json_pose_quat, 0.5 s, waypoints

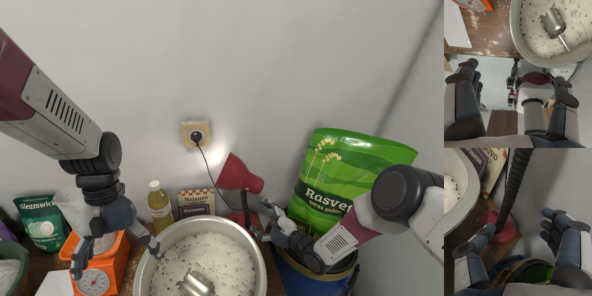R 780 -220 111, 86 43 -28, 51 -61 61, 81, tips 0 -50 145, 23 48 147, 0 48 147, -23 48 147. L 572 165 310, -24 0 -97, 0 -100 0, 126, tips 0 76 145, 23 -74 147, 0 -74 147, -23 -74 147. Camera 320 -12 728, 83 -12 -54, -14 -99 0
{"right": {"position": [0.780, -0.220, 0.111], "rotation": [0.066, 0.672, 0.437, 0.595], "gripper": 0.081, "thumb": [0.000, -0.050, 0.145], "index": [0.023, 0.048, 0.147], "middle": [0.000, 0.048, 0.147], "ring": [-0.023, 0.048, 0.147]}, "left": {"position": [0.572, 0.165, 0.310], "rotation": [0.002, 0.993, -0.001, -0.120], "gripper": 0.126, "thumb": [0.000, 0.076, 0.145], "index": [0.023, -0.074, 0.147], "middle": [0.000, -0.074, 0.147], "ring": [-0.023, -0.074, 0.147]}}

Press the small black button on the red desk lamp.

{"right": {"position": [0.810, -0.186, 0.087], "rotation": [0.061, 0.675, 0.427, 0.599], "thumb": [0.000, -0.051, 0.145]}, "left": {"position": [0.572, 0.165, 0.309], "rotation": [0.002, 0.993, -0.001, -0.121]}}
